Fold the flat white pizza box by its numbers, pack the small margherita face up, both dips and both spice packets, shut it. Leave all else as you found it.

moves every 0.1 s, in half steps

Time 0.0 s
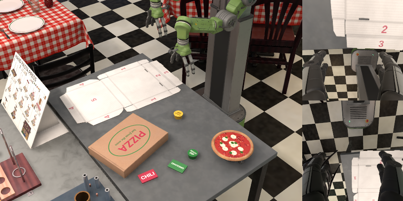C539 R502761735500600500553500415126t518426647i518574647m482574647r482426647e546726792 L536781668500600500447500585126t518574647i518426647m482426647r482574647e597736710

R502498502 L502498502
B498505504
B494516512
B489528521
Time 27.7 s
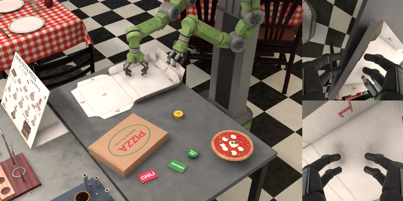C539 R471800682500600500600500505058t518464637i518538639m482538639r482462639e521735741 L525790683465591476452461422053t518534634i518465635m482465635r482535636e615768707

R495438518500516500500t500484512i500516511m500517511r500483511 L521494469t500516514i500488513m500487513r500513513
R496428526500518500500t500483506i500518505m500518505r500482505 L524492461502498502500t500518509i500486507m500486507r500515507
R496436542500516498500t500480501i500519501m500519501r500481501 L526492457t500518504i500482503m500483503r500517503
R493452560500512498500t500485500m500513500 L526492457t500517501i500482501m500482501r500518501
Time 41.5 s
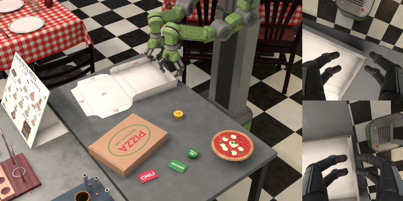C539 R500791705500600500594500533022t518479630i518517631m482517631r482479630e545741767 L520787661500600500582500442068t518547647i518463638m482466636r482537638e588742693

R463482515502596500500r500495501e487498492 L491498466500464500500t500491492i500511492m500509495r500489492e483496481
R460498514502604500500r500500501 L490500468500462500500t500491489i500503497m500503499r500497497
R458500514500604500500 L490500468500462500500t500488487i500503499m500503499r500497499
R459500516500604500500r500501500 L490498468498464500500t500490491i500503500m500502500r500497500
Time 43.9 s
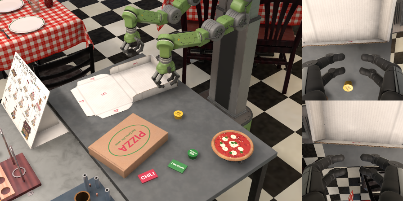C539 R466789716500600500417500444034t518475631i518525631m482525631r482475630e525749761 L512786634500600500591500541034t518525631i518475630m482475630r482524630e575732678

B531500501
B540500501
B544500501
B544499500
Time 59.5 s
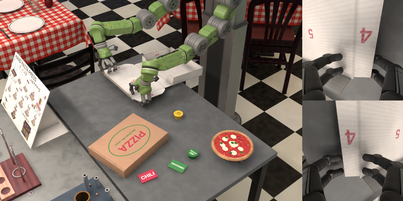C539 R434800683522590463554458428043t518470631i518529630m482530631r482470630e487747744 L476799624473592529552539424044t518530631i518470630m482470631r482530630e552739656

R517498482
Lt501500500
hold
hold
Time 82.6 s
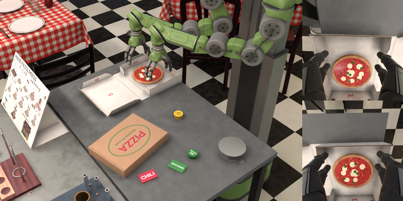C539 R474786701500600500581500559120t519432647i518568647m482568647r482431647e549742693 L503786662500600500419500441120t519568647i518432647m482432646r482569646e575728633

hold
L504498499
R505496497 L504498499
hold
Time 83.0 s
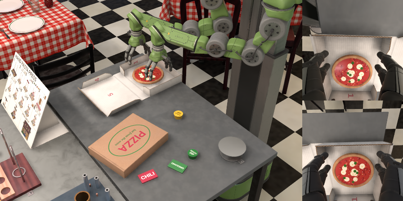C539 R474786701500600500581500559120t519432647i518568647m482568647r482431647e549742693 L503786661500600500419500441120t519568647i518432647m482432646r482569646e575728633

hold
hold
R504496474500526500500t500504500i500496500m500497500r500504500 L511498479t500496500i500504500m500504500r500495500
R506494446500554500500t500509500i500491500m500491500r500510500 L518498456t500490500i500509500m500510500r500490500
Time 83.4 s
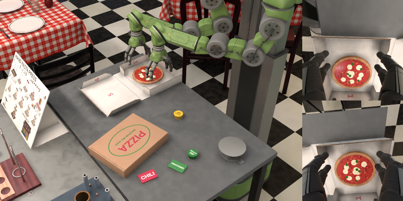C539 R474786699500600500584500554119t519433647i518567647m482568647r482432647e549742693 L504786660500600500419500441119t519567647i518433647m482432647r482568646e576728632

R508492420500580500500t500511500i500488500m500489500r500512500 L526500433t500488500i500512500m500512500r500488500
R508490404500596500500t500509500i500489500m500489500r500511500e495508477 L528500419t500491500i500511500m500512500r500488500
R507488396500604500500t500506500i500488500m500489500r500512500e496498475 L530500415t500494500i500511500m500512500r500488500
R507488396500606500500t500504500i500489500m500489500r500511500e496492475 L530498415t500496500i500512500m500512500r500488500e534524460
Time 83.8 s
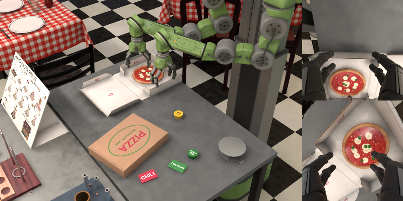C539 R476784678500600501599500483091t519445647i518552647m482553647r482448647e549744688 L510786643500600501419500441090t519554647i518448647m482448647r482551646e583732624

R507492398498608500500t500505500i500495500m500491500r500505500e492492475 L532500418t500495500i500512500m500512500r500488500e533524464
R506492400498604502500t500506500i500495500m500496500r500505500e490492472 L530500415t500494500i500512500m500511500r500489500e533518464
R506490418498586502500t500505500i500499500m500500499r500501500e489494476 L530498415t500492500i500505500m500505500r500495500e531510466
R507492440498562500500t499500500i500492500m500494500r500508500 L530500415t500491500i500505500m500505500r500496500e531508468
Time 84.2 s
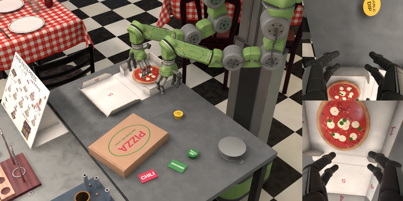C539 R476782661500600500571500429080t519451647i518547647m482547647r482453647e547742683 L515786627500600501419500441073t519548647i518459647m482459647r482541646e591736616

R505496468498534500500t500499500i500499500m500498500r500501500 L530500417t500491500
Rt500503500m500499500e497492495 L530498415t500501500i500505500m500505500r500495500
R502498500500502500500t500505500i500496500m500496500r500504500 L530498415t500497500i500510499m500510499r500489499
Rt500503500i500501500m500501500r500499500 L532498418t500499500i500501500m500501500r500499500
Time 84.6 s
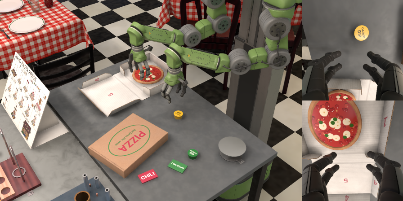C539 R477782657500600500559500419073t518454647i518543647m482543647r482457647e546742682 L522786608500600501419500441060t519542647i518466646m482466646r482534646e597738610

Rt500502500i500497500m500497500r500503500 L532500418t500494500i500504500m500504500r500497500
Ri500503500m500502500r500497500 L530500419t500497500i500495501m500495501r500505501
Rm500502500 L524500433i500496500m500496500
L517500450
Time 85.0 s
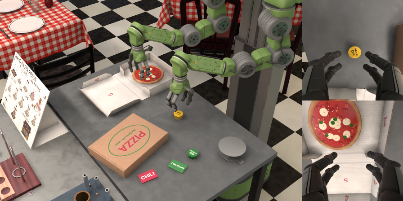C539 R477782656500600500559500419073t518455647i518544647m482544647r482456647e546742682 L527786594500600501419500441059t519538647i518463647m482464647r482537647e602739606

L510498475r500502500
L505498493
hold
hold
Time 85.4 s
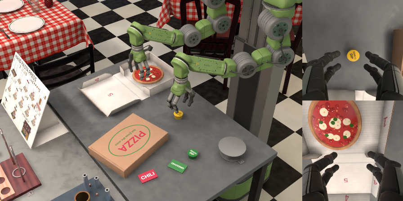C539 R477782657500600500559500419074t518455647i518545647m482545647r482455647e546742682 L528786590500600500419500441061t519538647i518461647m482462646r482538647e602739605

hold
hold
R500500500 L500500500
hold
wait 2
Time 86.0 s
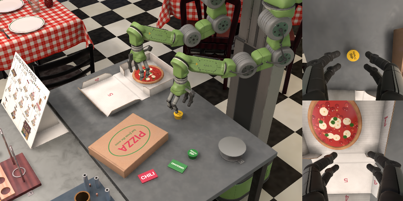C539 R476782657500600500559500419074t518455647i518545647m482545647r482455647e546742682 L528786590500600500419500441061t519538647i518461647m482462646r482539647e602739605

L495530509t500494500i500506500m500506500r500494500
L488560516t500489500i500511500m500511500r500489500
L490568515t500488500i500512500m500512500r500488500
L495556505t500488500i500512500m500512500r500487500
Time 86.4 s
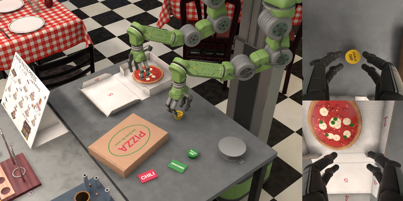C539 R477782657500600500559500419074t518455647i518545647m482545647r482455647e546742682 L526795593501600500419501441043t519529647i518470647m482470647r482530647e601743606

L502540500t500487500i500512500m500512500r500487500
L502526498t500489500i500512500m500512500r500488500
L502512500t500498499i500504499m500503499r500496499
Lt500497498i500507497m500506497r500495497
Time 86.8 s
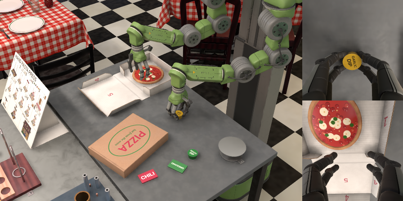C539 R477782657500600500559500419074t518455647i518545647m482545647r482455647e546742682 L526801593500600500419500441026t519520647i518478648m482479647r482520647e601746606

Li500508497m500506497r500495497
Lt500496498i500506497m500505498
R502498500 Li500506498
hold
hold
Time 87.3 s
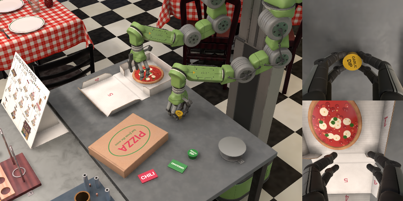C539 R477782657500600500559500419074t518455647i518545647m482545647r482455647e546742682 L526802593500600500419500441025t519520646i518478646m482479645r482520646e601746606

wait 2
L502498500
L504482501
L502462500
L502442500t499499500i500504500m500502500r500498500
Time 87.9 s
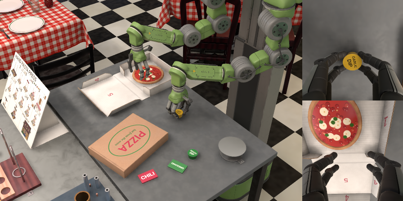C539 R476782657500600500559500419074t518455647i518545647m482545647r482455647e546742682 L526798593500600500419500441026t519520646i518478646m482479646r482520646e601745606

L504432501
L504426501i500504499r500498499
L502430500t500497499m500504499r500496498
L500456498t500496499i500505498
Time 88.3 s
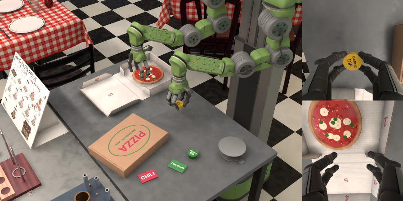C539 R477782657500600500559500419074t518455647i518545647m482545647r482455647e546742682 L526784593500600500419500441026t518521646i518478646m482479646r482520646e600738606

Li500506498m500505498r500495498
L502498500
Lr500495499
Lt500498499i500503499m500502500r500498500 B500499500
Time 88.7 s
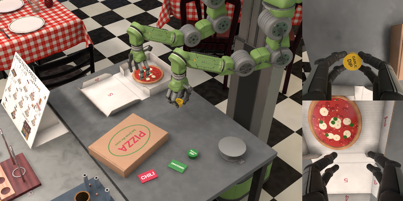C539 R477782657500600500559500419074t518455647i518545647m482545647r482455647e546742682 L526782593500600500419500441026t518520646i518478646m482479645r482520646e600737605

B503492500
B509478500
Lr500497499 B514464501
B517455501
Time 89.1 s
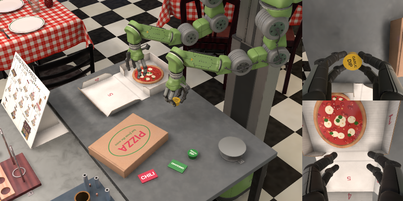C539 R471781660499600501559501420074t518455647i518545647m482545647r482455647e539742686 L520782596499600501419500441026t519521646i518478646m482479646r482521646e593737610

B518454501
B516460500
B510473500
hold
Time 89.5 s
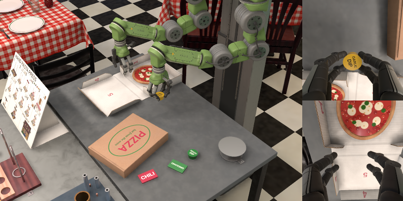C539 R453783672501600500559499420074t518455647i518545647m482545647r482455647e524742696 L502782608501600500419501441026t519521646i518478646m482479646r482521646e578737620

hold
hold
hold
hold
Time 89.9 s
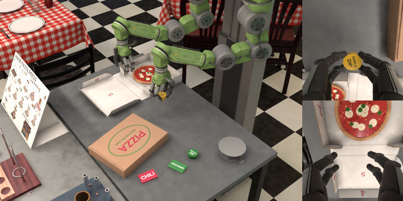C539 R457781670500600500560501420074t518455647i518545647m482545647r482455647e525742696 L506782606500600501419500441026t519521646i518478646m482479646r482521646e579737620

hold
hold
hold
hold
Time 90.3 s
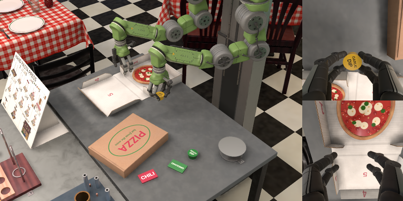C539 R454783671501600500559500420074t518455647i518545647m482545647r482455647e524742696 L503782607500600500419500441026t519521646i518478646m482479646r482521646e578737620

hold
L503498505
L505500533
L513500565e514504518
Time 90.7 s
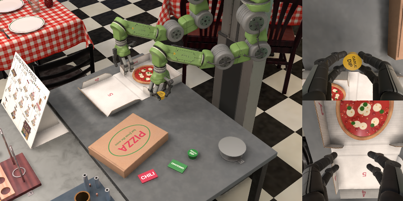C539 R455782671500600500559500420074t518455647i518545647m482545647r482455647e524742696 L504782609500600500419500441026t519521646i518478646m482479646r482521646e579737621

L522498598e520508527
L525496621e520512531
Re498500500 L528498629i500505499m500504499e515512533
L528500629t500497499m500505498r500496499
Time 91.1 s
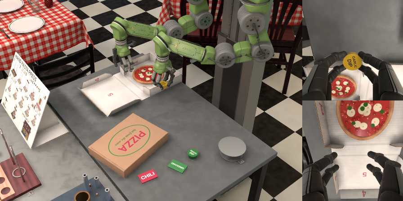C539 R455782671500600500559500420074t518455647i518545647m482545647r482455647e524742696 L509782633500600499419499441026t519521646i518478646m482479646r482521646e583739627

L528500629t500496499i500506498m500506498r500495499
L526506627m500505498
L521536606
L517568579
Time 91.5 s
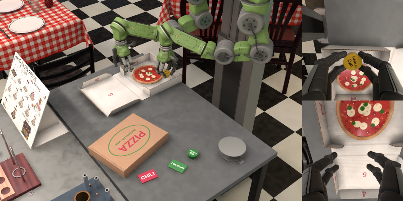C539 R455782671500600500559500420074t518455647i518545647m482545647r482455647e524742696 L513785658500600499419499441026t519521646i518479646m482480645r482521646e584739633

L510578542502502500500
L504568513
L502548500
L502532498
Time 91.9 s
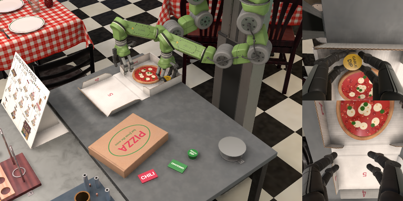C539 R455782671500600500559500420074t518455647i518545647m482545647r482455647e524742696 L514799663500600500419500442026t519521646i518479646m482480645r482520646e585746634

Lt500497499i500504499m500503499r500496499
L502504500t500498499i500503499m500502499r500497499
hold
hold
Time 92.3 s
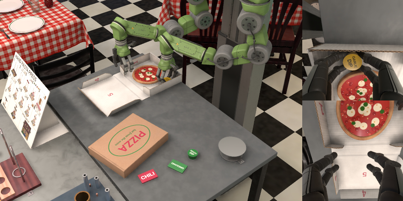C539 R455782671500600500559500420074t518455647i518545647m482545647r482455647e524742696 L514801663500600500419500442026t519521646i518478646m482479645r482520646e585747634

L502498498t500499500i500503500m500502500r500498500
Li500501500m500501500r500499500
L502496498t500501500i500499500m500499500r500501500
Lt500501500i500499500m500499500r500501500
L502496500t500502500i500498500m500498500r500502500
L504490501t500503500i500497500m500497500r500503500
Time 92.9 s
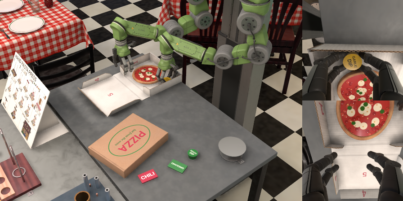C539 R455782671500600500559500420074t518455647i518545647m482545647r482455647e524742696 L514800663500600500419500441029t519522646i518477646m482478646r482522646e585746634

L502464500t500507500i500494500m500494500r500508500
L503436494t500512500i500488500m500488500r500513500e494478501
L506416473t500513500i500487500m500486501r500514500e501472494
L512416443
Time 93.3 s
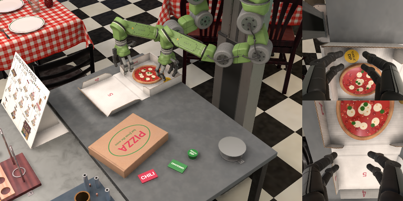C539 R455782671500600500559500420074t518455647i518545647m482545647r482455647e524741696 L514791662500600500419500442046t519531646i518469646m482470646r482531647e585742634

L517448408e522486473
Re498500500 L521484380e531512466
L523502366e533518466
L524504364
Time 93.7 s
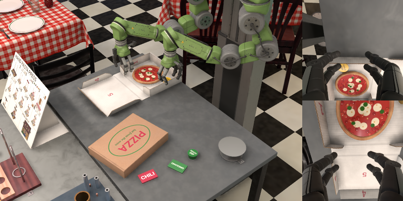C539 R455782671500600500559500420074t518455647i518545647m482545647r482455647e524741696 L518783639499600501419500441060t519538646i518462646m482462647r482538646e591742627

L523504366
L523504366
L523504366
L524504364
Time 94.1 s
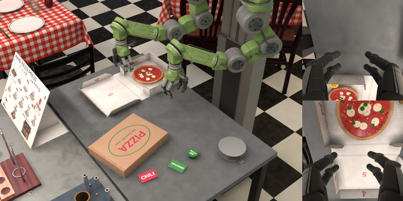C539 R455782671500600500559500420074t518455647i518545647m482545647r482455647e524741696 L522783615500600501419500442060t519538646i518462646m482462647r482538646e595744623

L523504366
L523504366e488498472
L523504366e483492467
L523504366e477492460
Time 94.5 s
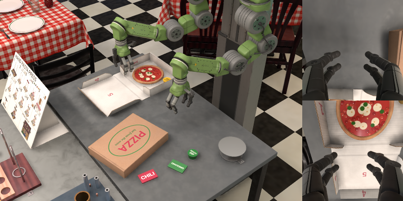C539 R455782671500600500559500420074t518455647i518545647m482545647r482455647e524741696 L527784584500600501419501442060t519538646i518462646m482462647r482538646e593744617

L525504366e472496454
Re498498500 L524502364e470500445
L524502364
L523502366
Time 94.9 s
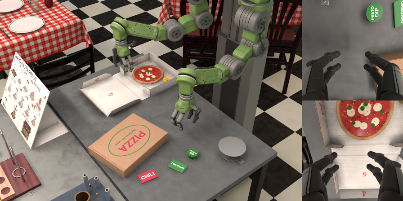C539 R455782671500600500559500420074t518455647i518545647m482545647r482455647e524741696 L531785560500600501419501442060t519538646i518462646m482462647r482538646e587743606

L523502366
L523502370
L520500392
L515500421
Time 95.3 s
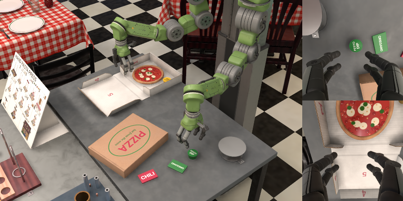C539 R455782671500600500559500420074t518455647i518545647m482545647r482455647e525741696 L536786531500600502419501442060t519538646i518462646m482462647r482538646e582741590

L510500459
hold
hold
hold
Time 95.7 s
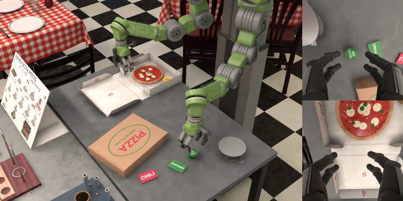C539 R455782671500600500559500420074t518455647i518545647m482545647r482455647e525741696 L538786525500600501419500442060t519538646i518462646m482462647r482538646e581741586

hold
hold
R500500502
L500498502
